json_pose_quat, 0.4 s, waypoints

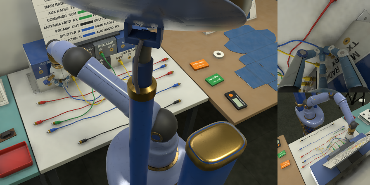R 627 184 39, 15 -1 -99, 99 2 15, 5, tips 0 -10 144, 10 2 146, -11 2 145. Base. Camera -390 350 1024, 59 -34 -73, -49 -87 2
{"arm": {"position": [0.627, 0.184, 0.039], "rotation": [0.059, 0.698, 0.712, 0.051], "gripper": 0.005, "thumb": [0.000, -0.010, 0.144], "index": [0.010, 0.002, 0.146], "middle": [-0.011, 0.002, 0.145]}, "base": [0.000, 0.000, 0.000]}

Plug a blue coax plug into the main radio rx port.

{"arm": {"position": [0.636, 0.184, 0.045], "rotation": [0.086, 0.700, 0.704, 0.078], "gripper": 0.000, "thumb": [0.000, -0.002, 0.140], "index": [-0.004, -0.002, 0.138], "middle": [0.003, -0.001, 0.138]}}
